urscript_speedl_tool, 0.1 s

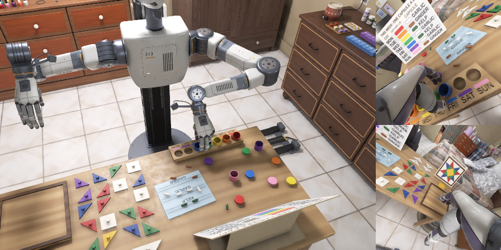R -531 747 798, 0 100 0, 27 0 -96, 96, tips 15 -12 123, 21 106 124, 4 106 125, -13 107 122, -28 104 102. L 65 972 857, 0 100 0, -35 0 94, 49, tips 15 -13 125, 24 -77 125, 6 -77 125, -10 -40 66, -21 -39 59. Base. Camera 1025, 1 71 71, 100 -1 0

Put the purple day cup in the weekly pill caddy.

speedl(in_tool([0.000, 0.000, 0.000, 0.00, 0.00, 0.00]), a=5) # right
rq_move(0) # right
set_thumb([0.000, 0.000, 0.000]) # right
set_index([0.000, 0.000, 0.000]) # right
set_middle([0.000, 0.000, 0.000]) # right
set_ring([0.000, 0.000, 0.000]) # right
set_little([0.000, 0.000, 0.000]) # right
speedl(in_tool([-0.203, -0.068, -0.031, 0.01, 0.00, -0.14]), a=5) # left
rq_move(134) # left
set_thumb([0.000, 0.000, 0.000]) # left
set_index([0.000, 0.000, 0.000]) # left
set_middle([0.000, 0.000, 0.000]) # left
set_ring([0.000, 0.000, 0.000]) # left
set_little([0.000, 0.000, 0.000]) # left
set_base([0.000, 0.000, 0.00])
